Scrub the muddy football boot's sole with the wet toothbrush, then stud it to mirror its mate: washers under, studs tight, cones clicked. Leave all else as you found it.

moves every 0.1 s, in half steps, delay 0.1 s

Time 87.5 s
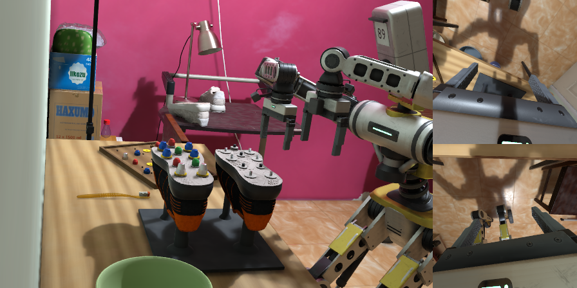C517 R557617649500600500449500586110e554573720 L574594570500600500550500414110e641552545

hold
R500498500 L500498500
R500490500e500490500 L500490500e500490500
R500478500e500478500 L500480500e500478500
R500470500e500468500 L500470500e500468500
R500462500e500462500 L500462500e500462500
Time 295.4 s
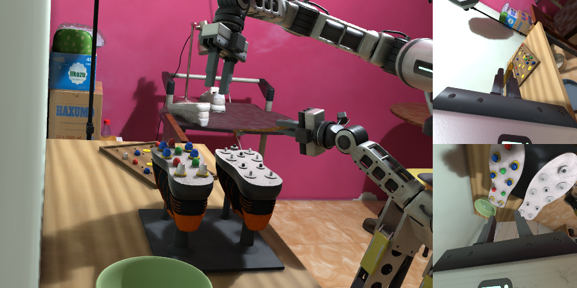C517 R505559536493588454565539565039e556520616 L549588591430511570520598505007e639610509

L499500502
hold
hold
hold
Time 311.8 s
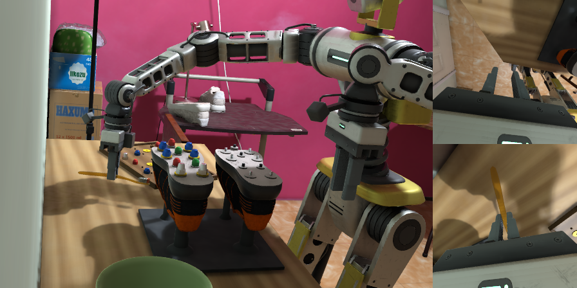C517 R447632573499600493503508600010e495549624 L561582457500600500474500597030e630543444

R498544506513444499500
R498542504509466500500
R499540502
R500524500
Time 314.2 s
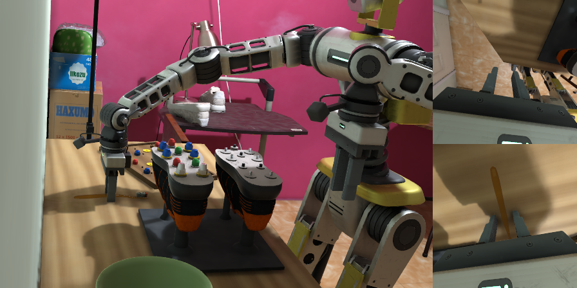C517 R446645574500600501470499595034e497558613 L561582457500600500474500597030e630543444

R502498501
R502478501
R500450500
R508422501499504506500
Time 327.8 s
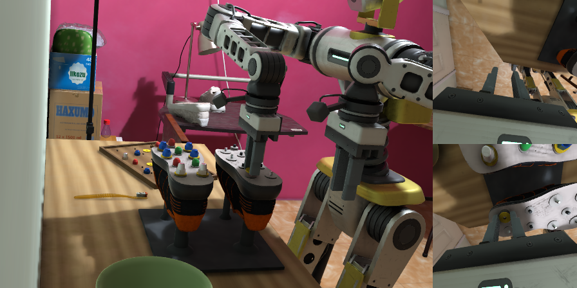C517 R528596513500600500472500596023e505528580 L561582457500600500474500597030e631542444

R500512500
R500510500
hold
R500500500
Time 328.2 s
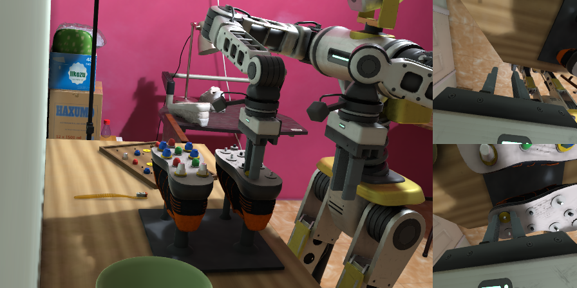C517 R528597513500600500472500596023e505529580 L561582457500600500474500597030e631542444

hold
hold
hold
hold
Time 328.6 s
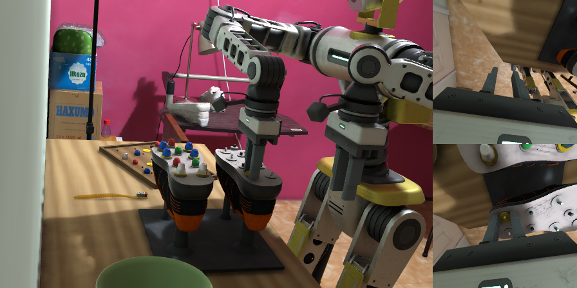C517 R528597513500600500472500596023e505529580 L561582457500600500474500597030e631542444

hold
R500500500500500500510
R500500500500500500508
hold
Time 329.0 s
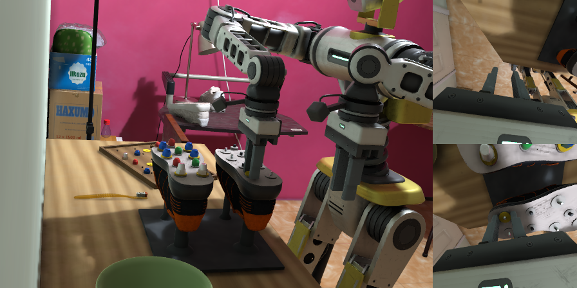C517 R528597513500600500472500596033e505528580 L561582457500600500474500597030e631542444

hold
R500496500
R499474502
R498448506500502500500
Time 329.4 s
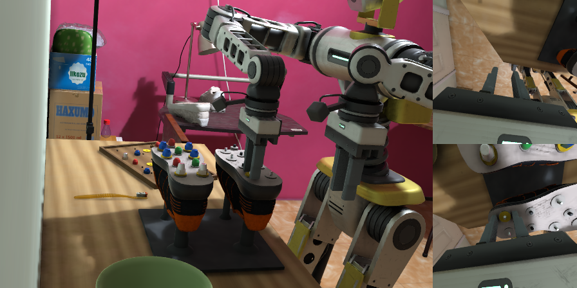C517 R528597513500600500472500596031e505528580 L561582457500600500474500597030e631542444

R487438536497514501500
R472440569494528499500
R461456594493536497500
R458476606493538495500
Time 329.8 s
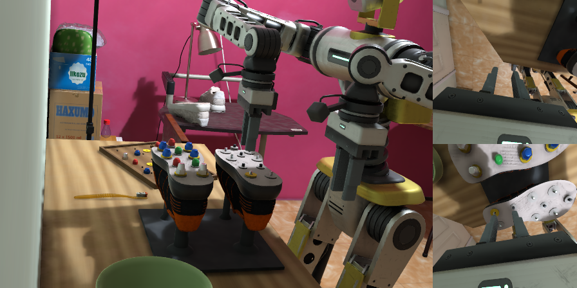C517 R524584523500600497486503599031e501521590 L561582457500600500474500597030e631542444

R457488610495538496500
R456494612495536496500e489496637
R457506614494536493500e501506638
R458518613494538493500
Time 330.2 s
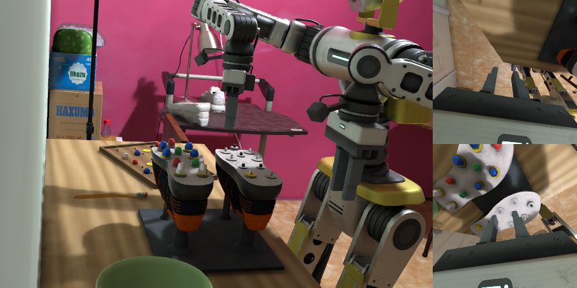C517 R515581548502600491514508599031e496519618 L561582457500600500474500597030e631542444

R458530608496538494500
R458540606496536494500
R460548603497536492500
R462554599497536492500
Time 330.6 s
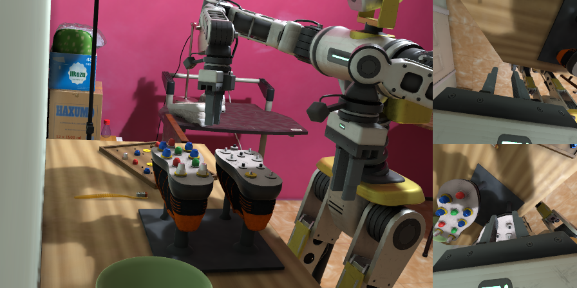C517 R505588571504599486542511590031e501526648 L561582457500600500474500597030e631542444

R461558596494536493500
R462560597494536493500
R462558597497536492500
R462558597498536490500
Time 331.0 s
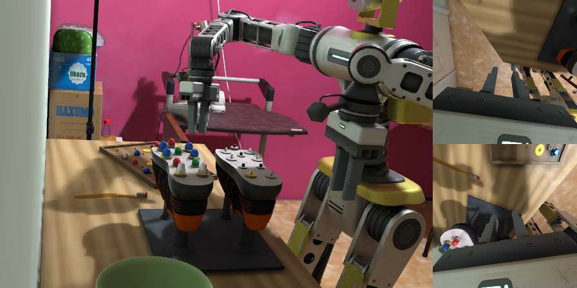C517 R497601593505598481566511575031e514534669 L561582457500600500474500597030e631542444

R461558596496536489500
R462558597496536489500
R462558597496536489500
R461558596496534489500
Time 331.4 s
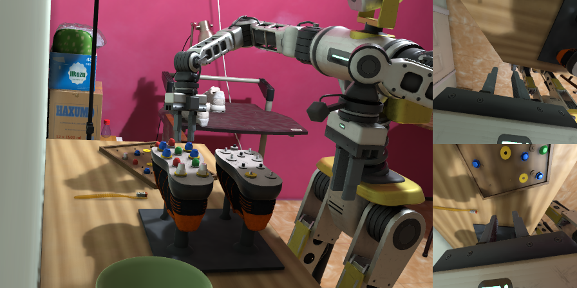C517 R488614614507597476584507554031e527538680 L561582457500600500474500597030e631542444

R464556589497532492500
R469554576497530492500
R480554552499522493500
R489552526500514496500
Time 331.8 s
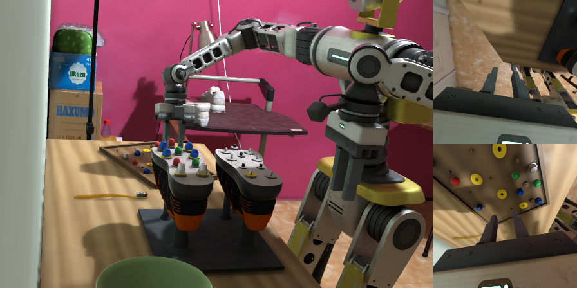C517 R481625631508596472594502534031e530540682 L561582457500600500474500597030e631542444

R496542509
R499530502500502500500e484502491
R500516500e490500493
Re496498498
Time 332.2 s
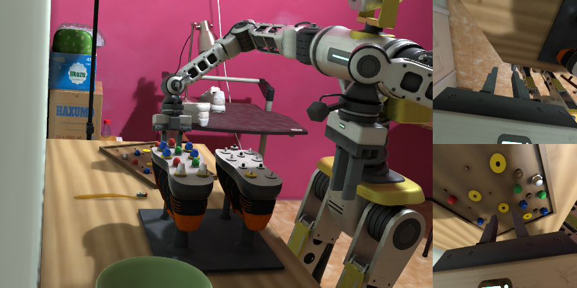C517 R480635635508595471596500528031e527541680 L561582457500600500474500597030e631542444

hold
hold
hold
R500518500500494500500
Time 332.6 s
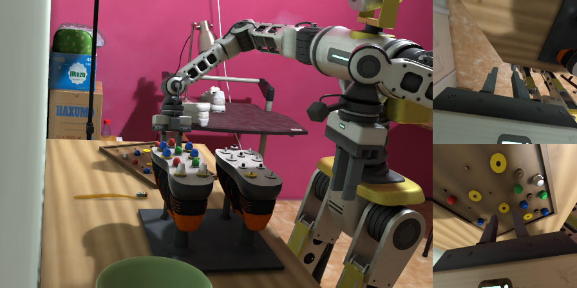C517 R480635635508595471596500528031e527541680 L561582457500600500474500597030e631542444

R500534500501490498500
R500536500501492498500
R500528500
R502516501
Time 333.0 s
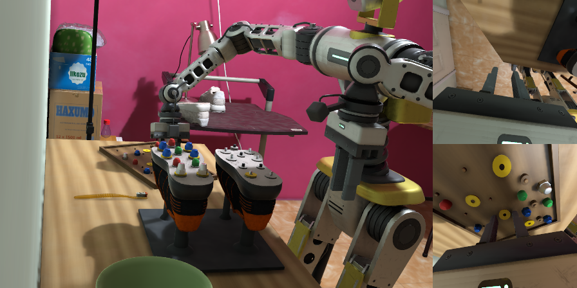C517 R480641634511595472594499533031e523543677 L561582457500600500474500597030e631542444

hold
hold
R500500500500500500497
R500500500500500500496
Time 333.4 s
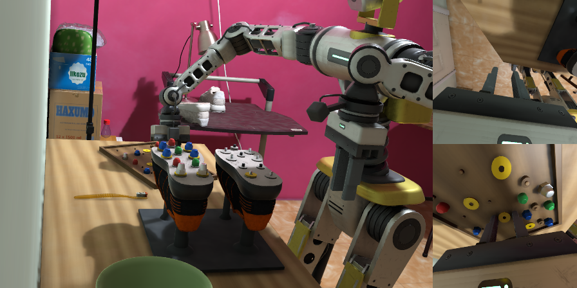C517 R480643635510595472594500533031e523543677 L561582457500600500474500597030e631542444

hold
R500500500500500500497
hold
R500500500500500500497
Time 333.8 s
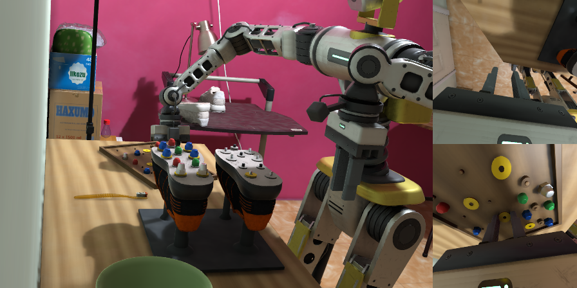C517 R480643635510595472594499533024e523543677 L561582457500600500474500597030e631542444

hold
hold
R498496499
R499472497
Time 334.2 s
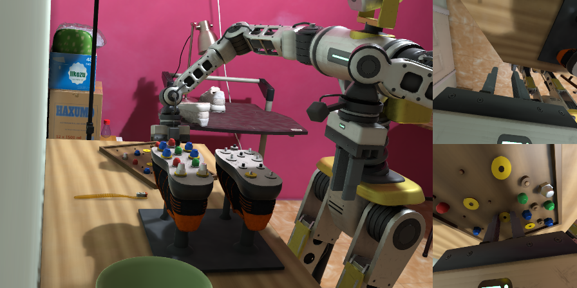C517 R480643635510595472594499533023e523543677 L561582457500600500474500597030e631542444

R502446494499498502500
R513426475502488505500
R525418452503476508500
R535424430502470510500
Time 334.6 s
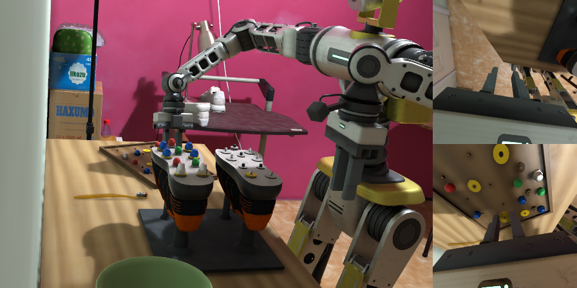C517 R482630631509596473592502539022e527541680 L561582457500600500474500597030e631542444

R540436417502468510500
R543440412504468511500
R543442412504468511500
R543442412503468508500e463486475 Le498500499
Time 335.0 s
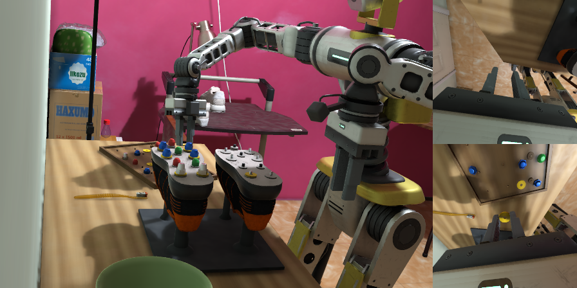C517 R491615613507597478580508560023e528539681 L561582457500600500474500597030e631542444

R544442412504468506500e453480462
R542440413503468508500
R543442412503468508500
R544442412504468506500
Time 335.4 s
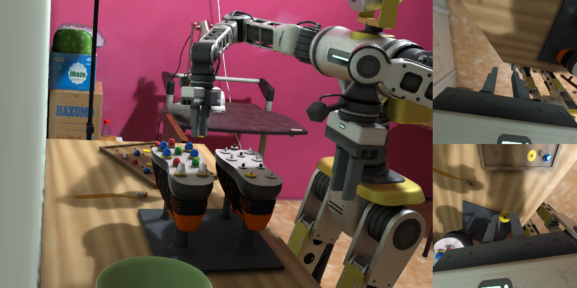C517 R500602594506598482562511578023e518535673 L561582457500600500474500597030e630542444

R544442412504468506500
R543442412504468506500e442458412
R543444410504468506500e448452399
R544450408504468506500e456456390
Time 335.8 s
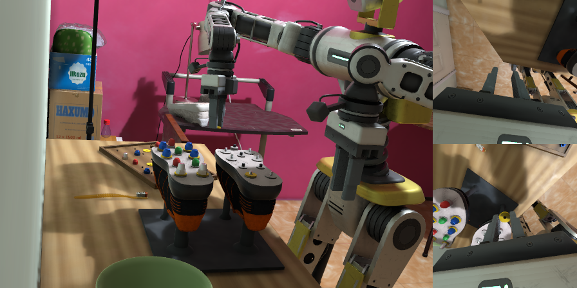C517 R510589574504599487540510591023e505528656 L561582457500600500474500597030e630542444

R548460405505468504500e465462380
R548470403505468504500e476468374
R548480399503466503500e488476373
R551492398503466503500
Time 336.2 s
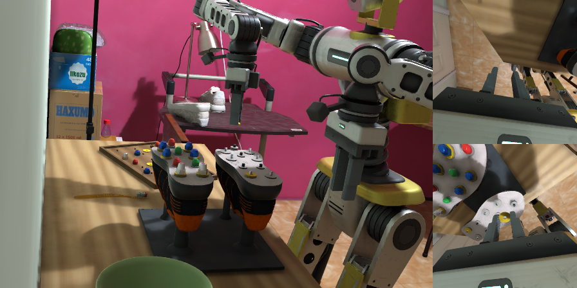C517 R521581553503600492516507598023e497519629 L561582457500600500474500597030e630542444

R551502398505468504500
R550510400505468504500
R549514401503468503500
R544520408503470503500
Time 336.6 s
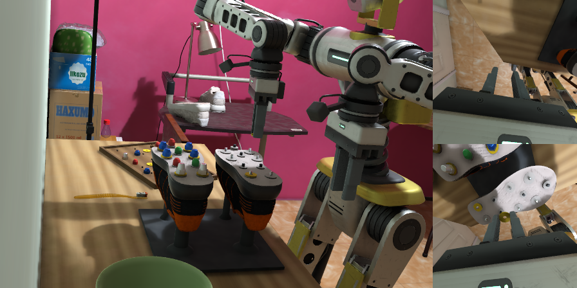C517 R532582531501600497491503600023e499518600 L561582457500600500474500597030e630542444

R536528422504474502500
R523540451502482501500
R510548478499488502500
R501542494499494502500
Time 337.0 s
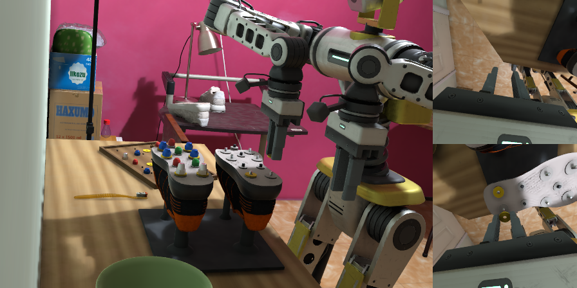C517 R539587517500600500475500597023e506522581 L561582457500600500474500597030e630542444

R498528499
R498514499
hold
hold
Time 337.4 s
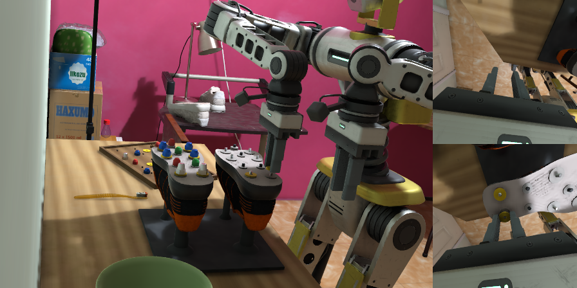C517 R539594516500600500473500596023e506526579 L561582457500600500474500597030e630542444

hold
R499502502500500500495
R499504502
R499506502501500498495
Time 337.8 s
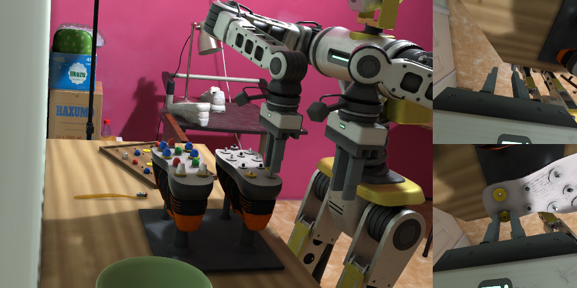C517 R539594516500600500473500596022e506526579 L561582457500600500474500597030e630542444

R500508500501500498504
R500510500
R500512500
R500512500
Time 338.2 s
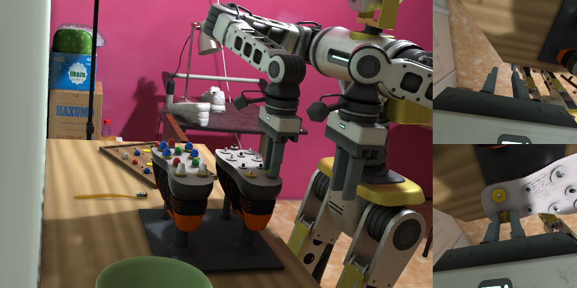C517 R539596517501600500473500596022e506527579 L561582457500600500474500597030e630542444

R500510500e504494495
R500508500e505494493
Re502500496
R500500500
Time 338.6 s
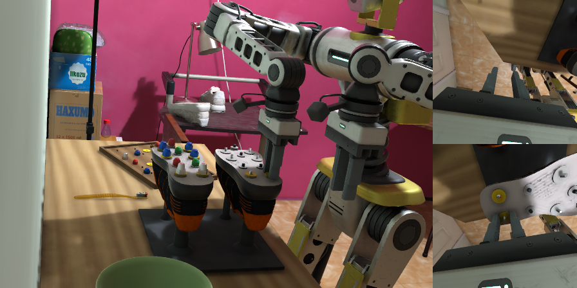C517 R539597516500600500473500596022e506526579 L561582457500600500474500597030e630543444

hold
hold
hold
hold
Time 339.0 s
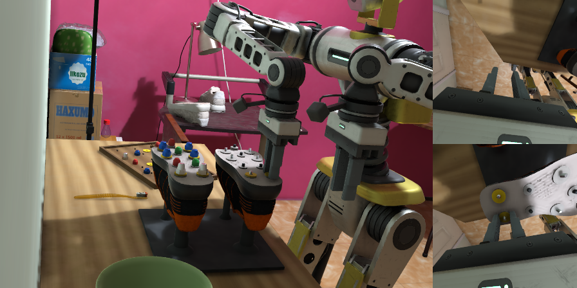C517 R539597517500600500473500596022e506526579 L561582457500600500474500597030e631542444

hold
R500500500500500500510
hold
hold
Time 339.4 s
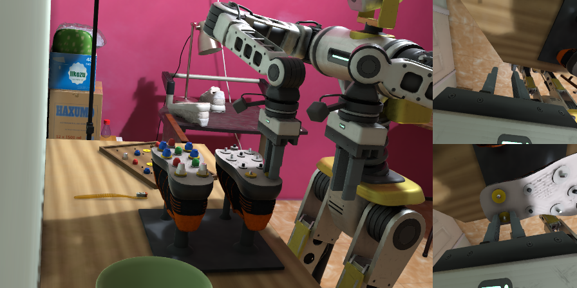C517 R539597517500600500473500596032e506526579 L561582457500600500474500597030e631542444

hold
R500488500
R500460500
R490440518500510500500
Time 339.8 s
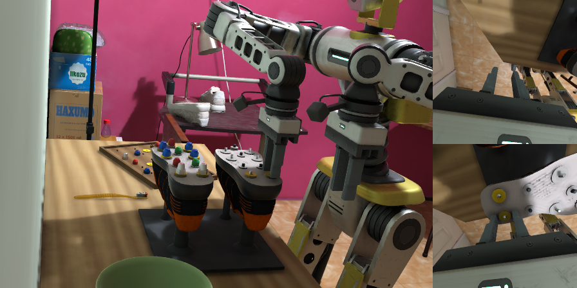C517 R539595516500600500473500596032e506526579 L561582457500600500474500597030e631542444

R471438551502528501500
R453450578502542501500
R444468594500546500500
R440484603500546500500
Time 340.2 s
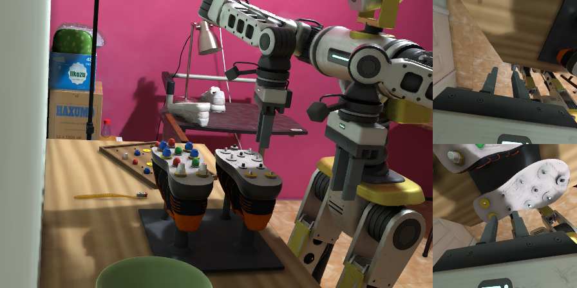C517 R532583529500600500495500600032e502518590 L561582457500600500474500597030e631542444

R439490606502546501500
R439496605503548499500e490496620
R439506605501548498500e500502620
R439514605502546501500e508508623
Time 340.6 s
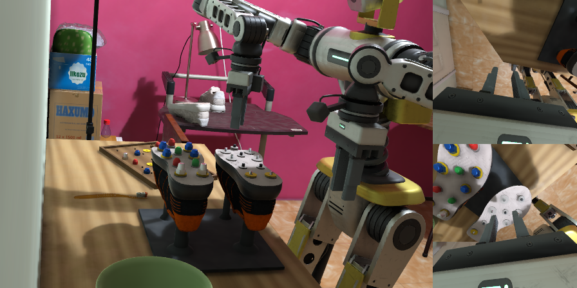C517 R518581551500600500531500595032e497516616 L561582457500600500474500597030e631542444

R440524603502546501500e515518616
R441534601502546501500e523524608
R443542597502546501500
R443548595502546501500
